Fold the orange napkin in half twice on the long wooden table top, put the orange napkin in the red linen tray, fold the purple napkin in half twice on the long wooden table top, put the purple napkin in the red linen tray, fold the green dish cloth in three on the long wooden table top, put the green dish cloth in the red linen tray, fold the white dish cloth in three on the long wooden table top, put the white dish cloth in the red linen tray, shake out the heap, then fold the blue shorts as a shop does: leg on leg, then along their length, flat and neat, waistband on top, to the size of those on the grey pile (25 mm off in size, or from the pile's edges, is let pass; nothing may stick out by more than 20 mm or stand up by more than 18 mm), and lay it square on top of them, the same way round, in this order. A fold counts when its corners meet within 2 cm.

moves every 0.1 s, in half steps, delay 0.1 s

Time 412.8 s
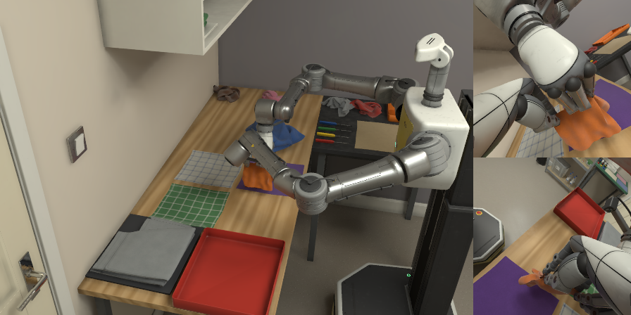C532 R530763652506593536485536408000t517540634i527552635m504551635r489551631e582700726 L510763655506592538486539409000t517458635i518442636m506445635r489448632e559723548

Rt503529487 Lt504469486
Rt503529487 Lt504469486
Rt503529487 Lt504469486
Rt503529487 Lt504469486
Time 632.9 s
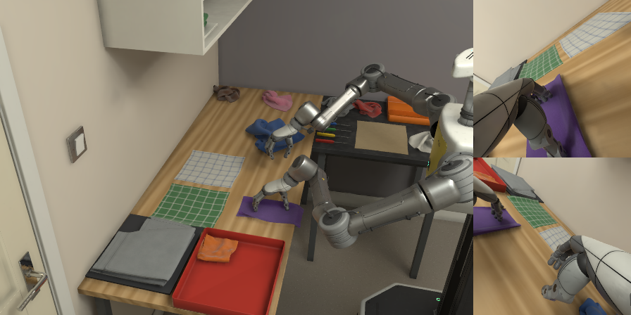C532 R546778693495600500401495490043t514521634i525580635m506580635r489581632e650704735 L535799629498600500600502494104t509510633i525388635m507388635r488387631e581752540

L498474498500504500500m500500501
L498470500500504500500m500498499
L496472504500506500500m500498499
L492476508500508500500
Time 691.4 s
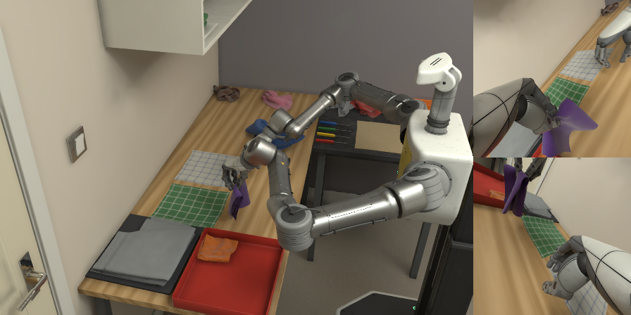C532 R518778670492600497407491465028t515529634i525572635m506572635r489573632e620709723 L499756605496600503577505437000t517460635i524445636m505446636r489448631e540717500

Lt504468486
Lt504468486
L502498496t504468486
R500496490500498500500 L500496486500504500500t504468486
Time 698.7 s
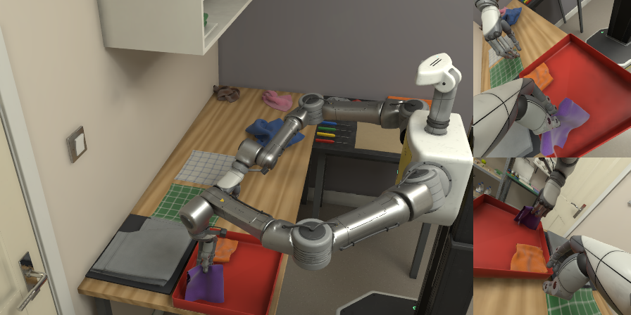C532 R490775593488599488432483429028t515529634i525572635m506572635r489573632e576714678 L476775522491593465477464410000t517460635i524445636m505446636r489448631e548711477

L508508526t504468486
L508512524498500500500t504468486
L508516522t504468486
L508516518t504468486
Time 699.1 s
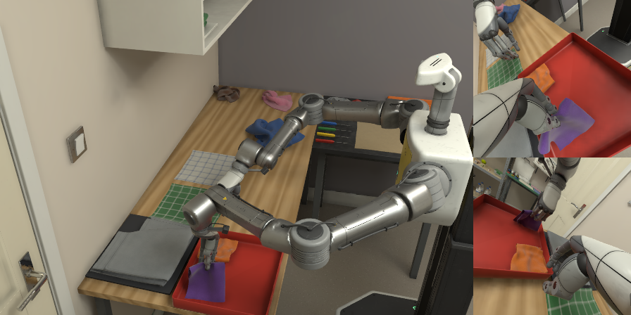C532 R490775593488599488432483429028t515529634i525572635m506572635r489573632e576714678 L477778527491592463477462411000t517460635i524445636m505446636r489448631e547713479

L508514516t504468486
L506512514t504468486
L506510512498502500500t504468486
L504506506t504468486
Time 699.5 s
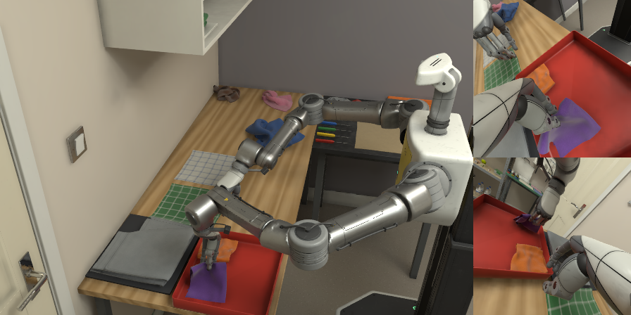C532 R490775593488599488432483429028t515529634i525572635m506572635r489573632e576714678 L478781530491592463476462411000t517460635i524445636m505446636r489448631e547715481

L502500504500500502500t504468486
Lt504468486
L504496500t504468486
Lt504468486
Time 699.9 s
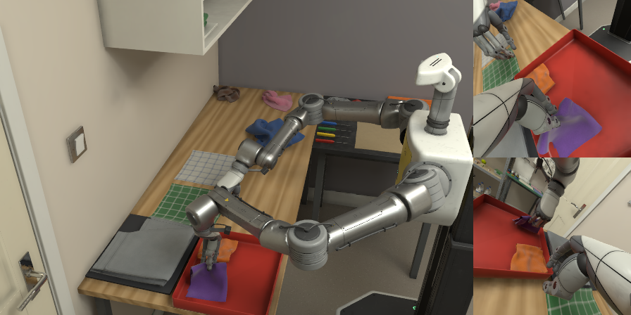C532 R490775593488599488432483429028t515529634i525572635m506572635r489573632e576714678 L478782530490592463476461411000t517460635i524445636m505446636r489448631e547715480

Lt504468486
Lt504468486
L502500504t504468486
L504502506498500500500t504468486
L506508508t504468486
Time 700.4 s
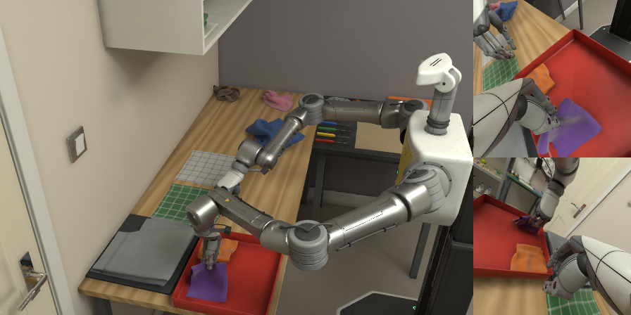C532 R490775593488599488432483429028t515529634i525572635m506572635r489573632e576714678 L479783530490592462476461411000t517460635i524445636m505446636r489448631e547716481

L506512512498500500500t504468486
L506516514t504468486e492506518
L506518516498500502500t504468486
L508520516496500502500t504468486
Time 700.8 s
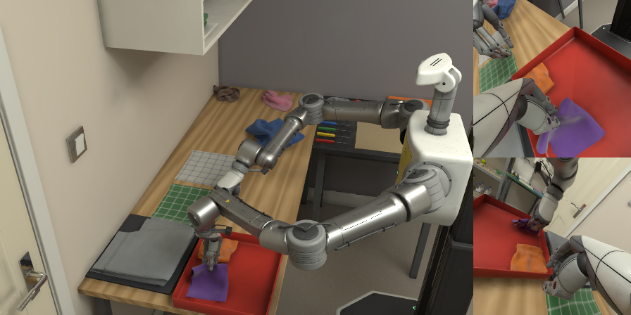C532 R490775593488599488432483429028t515529634i525572635m506572635r489573632e576714678 L479786533490592461477460412000t517460635i524445636m505446636r489448631e546717482

L508522516t504468486
L506520514t504468486
L506520514498500502500t504468486
L508520514t504468486
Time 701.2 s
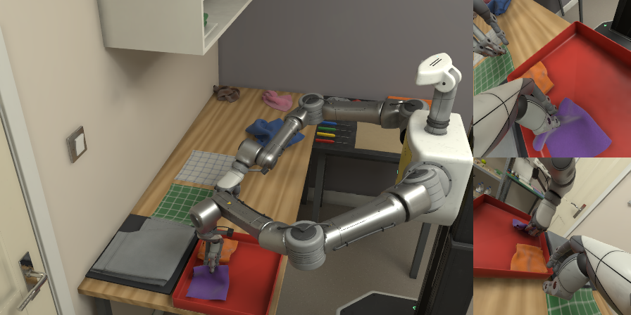C532 R490775593488599488432483429028t515529634i525572635m506572635r489573632e576714678 L480791536489591459477458412000t517460635i524445636m505446636r489448631e546719484

L506518514t504468486
L504514510t504468486
L504510508t504468486
Lt504468486
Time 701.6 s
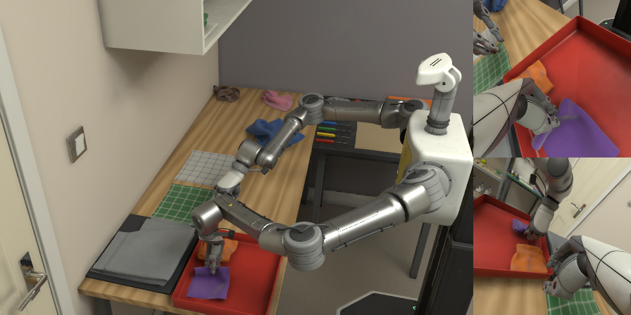C532 R490775593488599488432483429028t515529634i525572635m506572635r489573632e576714678 L481795538489591459477458412000t517460635i524445636m505446636r489448631e546721486

Lt504468486
L504498502t504468486
Lt504468486
Lt504468486
Lt504468486
L502496502506500498500t503477491i498512495m501504497r500496501
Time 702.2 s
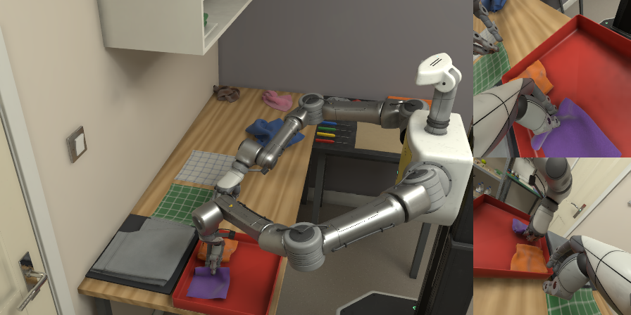C532 R490775593488599488432483429028t515529634i525572635m506572635r489573632e576714678 L481795538489591459477458412000t517460635i524445636m505446636r489448631e546722486

L502494502514500496500t500495497i501496499m501492499r500491500
L504496502518500494500t498510499i501486500m501488498r500479502
L504496504518500496500t498514500i500487499m500485499r500484500
L504496504518500496500t498515501i500484500m500486501
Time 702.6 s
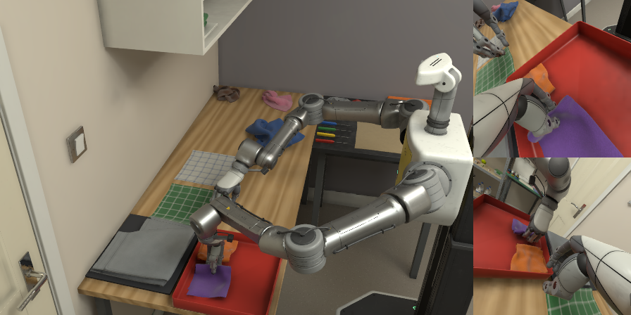C532 R490775593488599488432483429028t515529634i525572635m506572635r489573632e576714678 L481795539492595470476469408016t516466634i525434635m506434634r489431632e547723484

L502494502518500496500t499506500i500492500m500492501r500496499
L502494502518500496500
L502494504520500496500r500498500
L504496504520500496500
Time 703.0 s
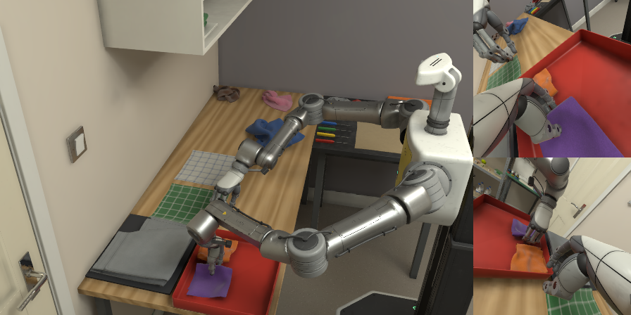C532 R490775593488599488432483429028t515529634i525572635m506572635r489573632e576714678 L481795540495598483475483405030t515472634i525427635m506426635r489427631e548725482

L504496502518500496500
L502496502510500496500
hold
hold
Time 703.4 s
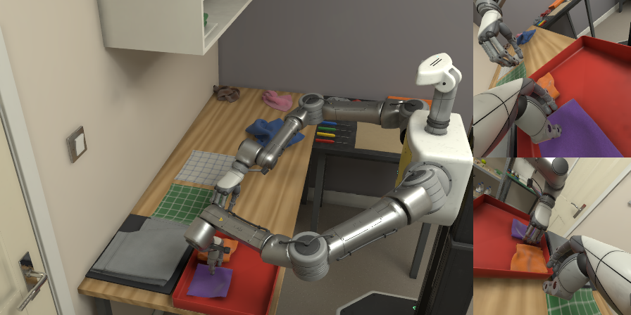C532 R490775593488599488432483429028t515529634i525572635m506572635r489573632e576714678 L481794541498600492474491404030t515473634i525427635m506426635r489426631e549726482

hold
L504498504504500500500
L506498508508500498500
L508498512510500498500
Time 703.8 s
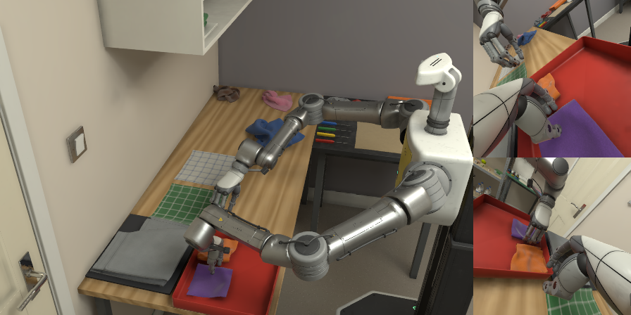C532 R490775593488599488432483429028t515529634i525572635m506572635r489573632e576714678 L482794542499600494474494404030t515473634i525427635m506426635r489426631e549727482

L506496514514500498500
L506492514514500496500
L506486512512500496500e496500510
L504474510508500498500e496490506
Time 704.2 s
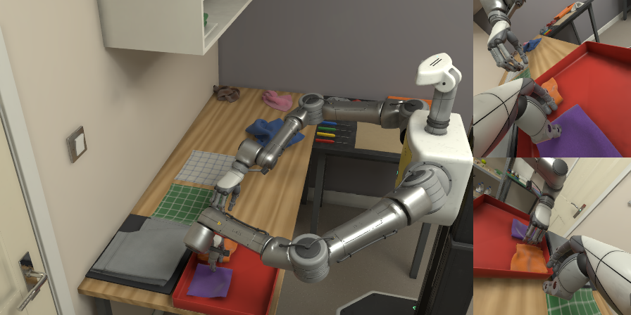C532 R490775593488599488432483429028t515529634i525572635m506572635r489573632e576714678 L482793545501600504474504403030t515472634i525427635m506426635r489426631e549728482

L504460508502498500500
L502458506498492500500
L500464500496486500500
L498470498496482500500
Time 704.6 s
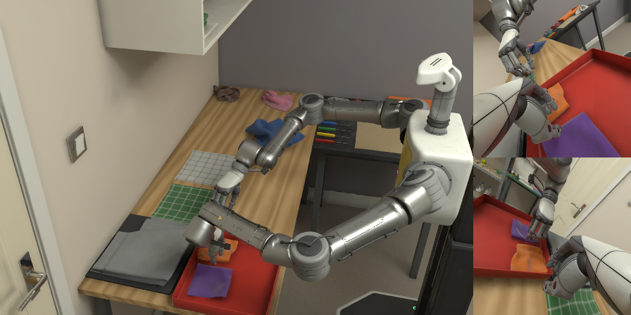C532 R490775593488599488432483429028t515529634i525572635m506572635r489573632e576714678 L482786545501600503479504402030t515472634i525427635m506426635r489426631e550724479

L496472496496480500500
L492472492496480500500
L488474490496480500500
L486476486496480500500
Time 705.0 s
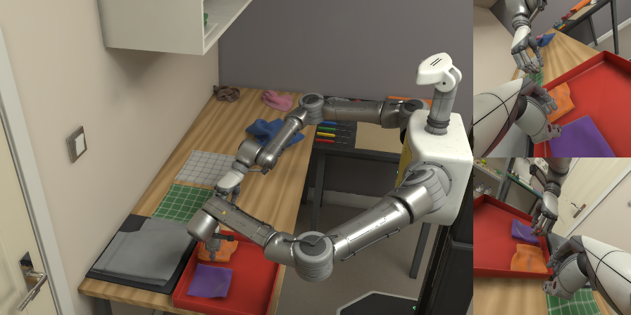C532 R490775593488599488432483429028t515529634i525572635m506572635r489573632e576714678 L480781544501600501494501400030t515472634i525427635m506426635r489426631e551721476

L484478484496480502500
L480480482496480502500
L478482478494480500500
L478486478494482500500
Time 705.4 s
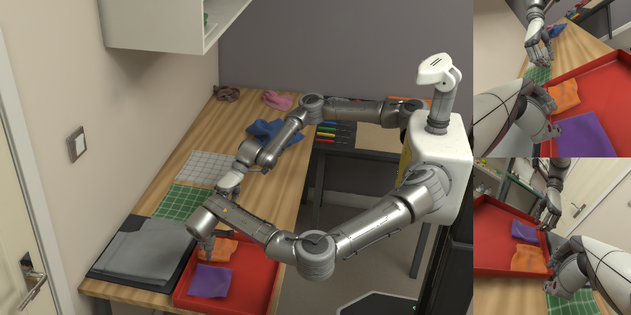C532 R490775593488599488432483429028t515529634i525572635m506572635r489573632e576714678 L475777539501600497509497400030t515472634i525427635m506426635r489426631e551718474

L480490480496484502500
L484494482498488502500e494492506
L490494486498492500500
L494494494498496500500
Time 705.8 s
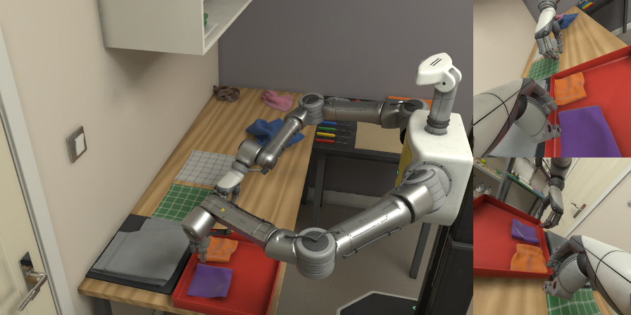C532 R490775593488599488432483429028t515529634i525572635m506572635r489573632e576714678 L471776535502600495518495402030t515472634i525427635m506426635r489426631e551716474

hold
hold
L504498500
hold
hold
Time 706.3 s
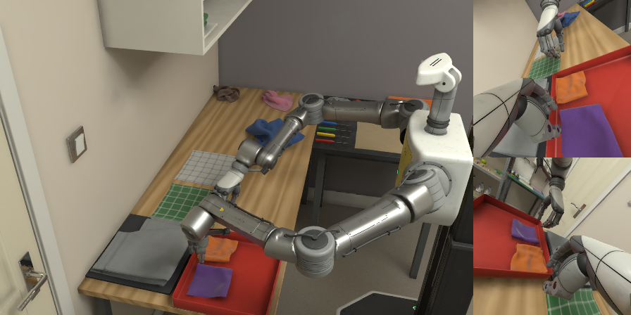C532 R490775593488599488432483429028t515529634i525572635m506572635r489573632e576714678 L471776535501600495519495402030t515472634i525427635m506426635r489426631e550716474

L508498504500502500500t499504500i500496500m500496500r500496500
L516498506498506500500t499507500i500493500m500493500r500492500
L522500510496510500500t498510500i500490500m500490500r500489500
L526502512496514500500t498511500i500489500m500489500r500489500
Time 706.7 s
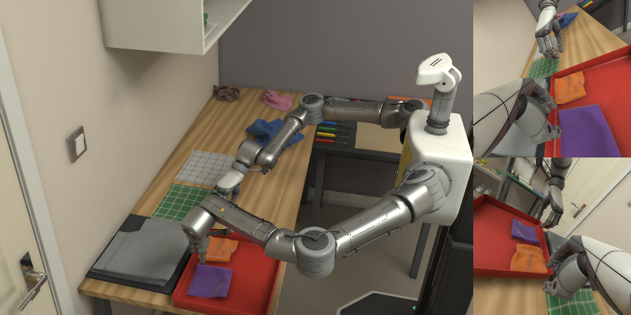C532 R490775593488599488432483429028t515529634i525572635m506572635r489573632e576714678 L472776535501600494516494401040t514477634i525421635m506421635r489421632e551716474

L530506512494516500500t498510500i500489500m500490500r500490500
L530510512494518500500t499507500i500493500m500493500
L526514510494518500500
L522516510494518500500
